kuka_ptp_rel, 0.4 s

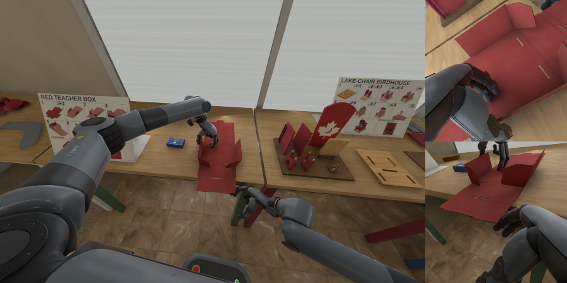R joints 9 66 -60 133 31 -24 71, 359 -39 -23, -28 64 -71, 95 32 -8, 80, tips 17 -1 124, 28 95 125, 6 95 124, -13 40 67. L joints 66 46 -67 76 97 -71 -40, 618 153 27, -15 27 -95, -17 94 29, 51, tips 17 -12 124, 27 -81 125, 6 -78 124, -13 -40 65. Torso joints 607. Base. Head 11 46. Camera 126 15 564, 68 14 -72, 20 -98 0

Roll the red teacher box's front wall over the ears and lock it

R: PTP_REL {A1 3.66, A2 3.53, A3 1.89, A4 6.17, A5 3.95, A6 -2.81, A7 -0.73}
R: GRIP(80.0)
L: PTP_REL {A1 0.52, A2 0.14, A3 -0.93, A4 -0.10, A5 0.70, A6 0.52, A7 -0.13}
L: GRIP(51.6)
L: SET_thumb({thumb_x 0.0, thumb_y -4.1, thumb_z -0.5})
L: SET_middle({middle_x 0.0, middle_y 3.1, middle_z -0.6})
